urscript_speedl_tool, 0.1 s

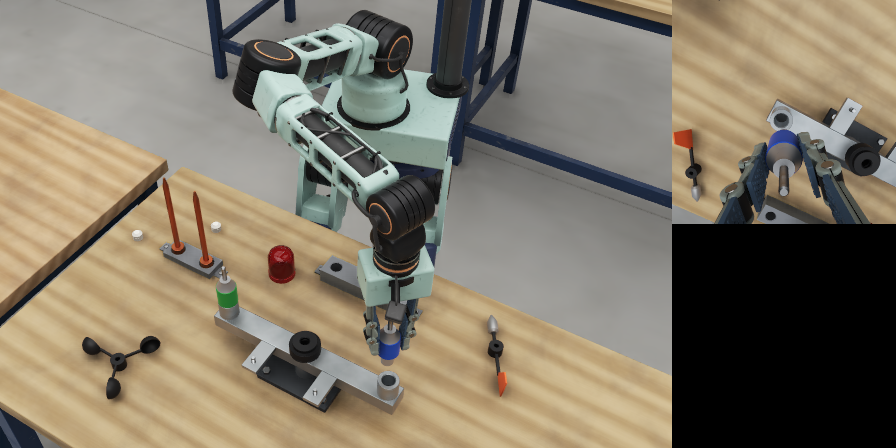R 83 976 730, 0 100 1, -98 0 -21, 34. Base. Camera 1173, 0 71 71, 100 0 0

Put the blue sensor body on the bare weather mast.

speedl(in_tool([0.024, -0.004, 0.062, 0.00, 0.00, 0.00]), a=5)
rq_move(206)
set_base([0.000, 0.000, 0.00])
